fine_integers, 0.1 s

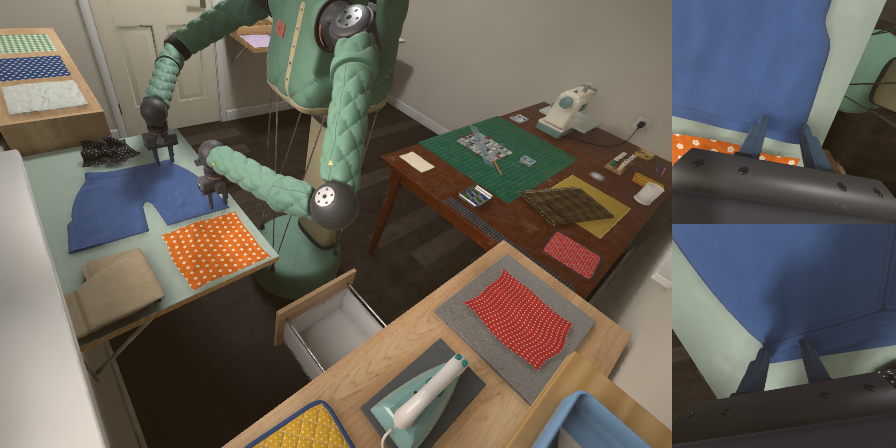R 570 -191 816, 0 0 -100, 100 1 0, 42. L 497 132 816, 0 0 -100, -100 -1 0, 42. Base. Camera 837 1038 1663, -53 -50 -69, -78 61 16
56972,-19149,81591,22120,22307,2,4202,49665,13239,81560,22322,-22095,13,4214,0,0,0

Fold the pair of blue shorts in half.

56974,-19107,81369,22127,22310,-17,4196,49602,13188,81311,22319,-22093,9,4212,0,-10,-4
